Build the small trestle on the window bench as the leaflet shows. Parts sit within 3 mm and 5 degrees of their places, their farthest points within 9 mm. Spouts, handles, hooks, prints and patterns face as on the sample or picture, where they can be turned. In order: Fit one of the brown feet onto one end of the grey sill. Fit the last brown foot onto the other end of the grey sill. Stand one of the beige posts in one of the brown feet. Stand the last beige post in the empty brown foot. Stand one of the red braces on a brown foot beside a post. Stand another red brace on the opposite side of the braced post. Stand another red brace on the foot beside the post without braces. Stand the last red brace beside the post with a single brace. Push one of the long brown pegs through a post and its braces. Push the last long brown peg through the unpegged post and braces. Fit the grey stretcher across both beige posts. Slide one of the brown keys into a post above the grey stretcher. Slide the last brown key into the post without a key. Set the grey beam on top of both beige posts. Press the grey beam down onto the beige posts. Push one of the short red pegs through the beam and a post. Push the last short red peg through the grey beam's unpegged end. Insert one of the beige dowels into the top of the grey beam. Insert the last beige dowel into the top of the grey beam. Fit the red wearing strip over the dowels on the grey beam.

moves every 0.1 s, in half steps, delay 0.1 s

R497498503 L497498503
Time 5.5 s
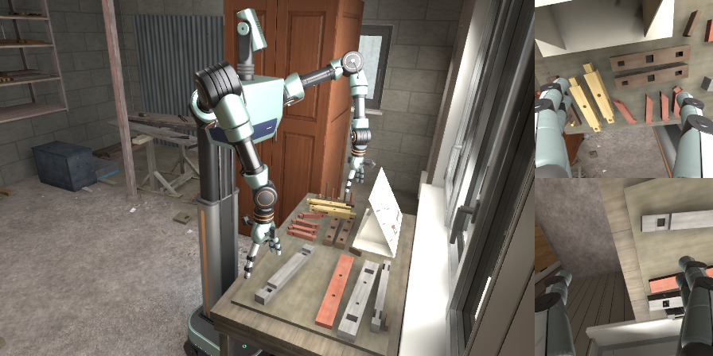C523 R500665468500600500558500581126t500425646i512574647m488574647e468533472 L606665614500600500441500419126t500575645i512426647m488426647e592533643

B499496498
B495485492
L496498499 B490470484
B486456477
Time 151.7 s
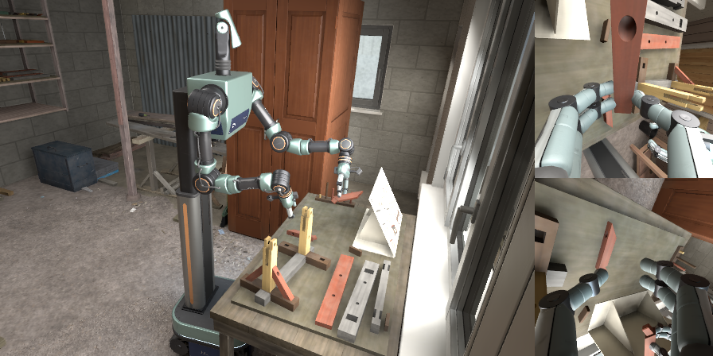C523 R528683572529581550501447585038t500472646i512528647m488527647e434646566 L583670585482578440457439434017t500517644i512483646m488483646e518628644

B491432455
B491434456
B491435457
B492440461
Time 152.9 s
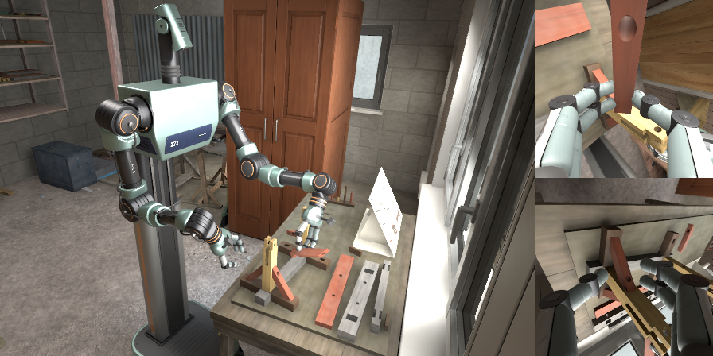C523 R477683496542581540524447581038t500472646i512528647m488527647e389646520 L533670492466578448440439448017t500517644i512483646m488483646e491628572

hold
hold
hold
hold
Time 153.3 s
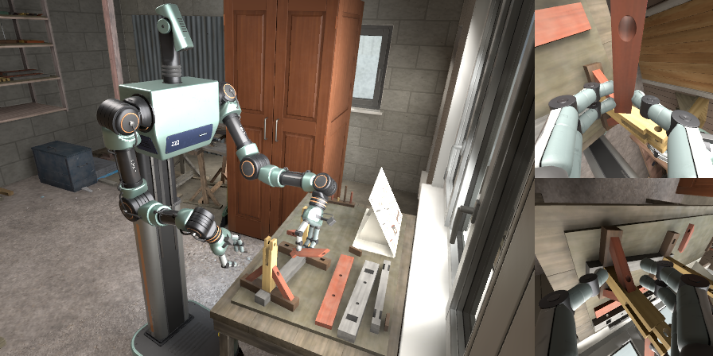C523 R477683497542581540525447581038t500472646i512528647m488527647e389646520 L534670493466578447440439449017t500517644i512483646m488483646e491628573

hold
hold
hold
L491500523500498498500
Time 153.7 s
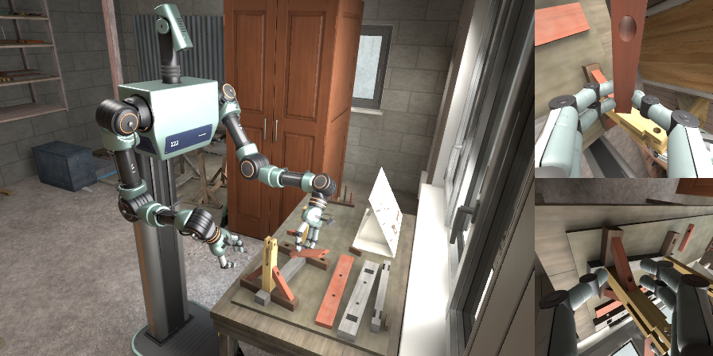C523 R477683496542581540525447581038t500472646i512528647m488527647e389646520 L534670493466578447440439449017t500517644i512483646m488483646e491628573

L479504542501494496500
L468508565503492493500
L461508579504490493500
L459512590504490491500
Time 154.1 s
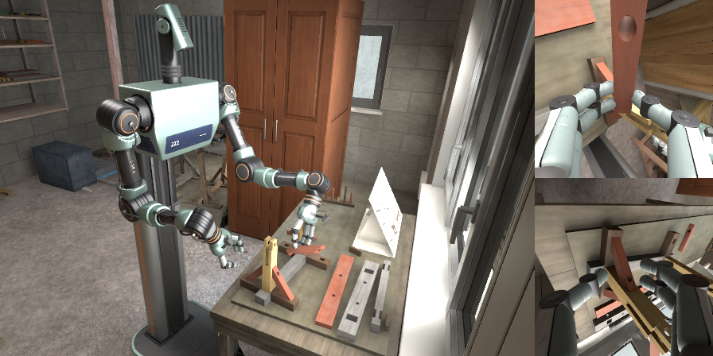C523 R477683496542581540525447581038t500472646i512528647m488527647e389646520 L529672503471580447440442445017t500517644i512483646m488483646e480638582

L458514594504488491500
L459514596506488490500
L459514596506488488500
L461516595507488486500
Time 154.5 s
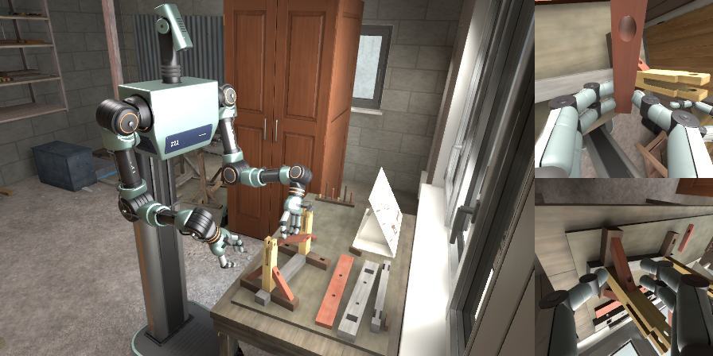C523 R477683497542581540525447581038t500472646i512528647m488527647e389646520 L521675523482584448441449438017t500517644i512483646m488483646e465645599

L461518595507488486500t500473486i500524489m500525488
L463520595507486484500
L467522596508486482500
L471524595508486482500
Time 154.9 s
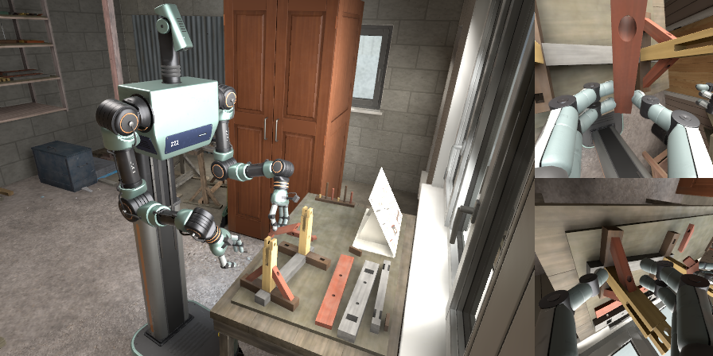C523 R477683497542581540525447581038t500472646i512528647m488527647e389646520 L513679543498587451442459429017t500517644i512483646m488483646e451646621

L475528594509486477500
L484532588510486473500
L493536578511486469500
L509536557511488469500
